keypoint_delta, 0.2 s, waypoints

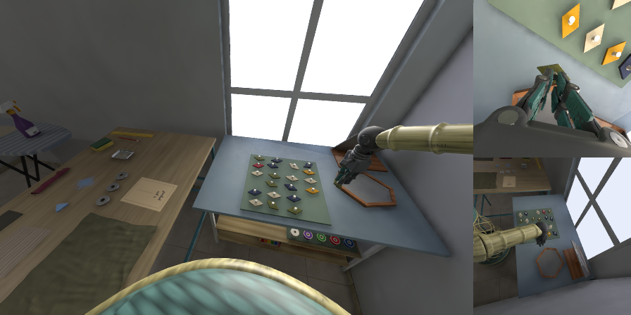R 494 568 483, -2 100 0, -4 0 100, 10. Camera 669, 0 67 75, 100 0 0

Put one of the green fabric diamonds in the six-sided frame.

R547507522502499512502499492
